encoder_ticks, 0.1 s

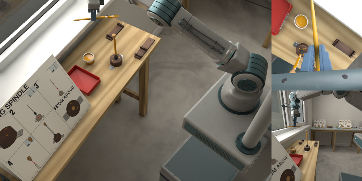R joints -23 57 -34 49 34 76 127, 745 133 237, 7 9 -99, 76 -65 0, 9. Torso joints 517. Base. Camera -137 807 1276, 38 -41 -83, -74 -68 -1
1788,2698,1661,2607,2432,2915,3491,9,517,0,0,2048

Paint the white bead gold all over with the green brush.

1764,2699,1641,2638,2455,2892,3483,0,516,0,0,2048
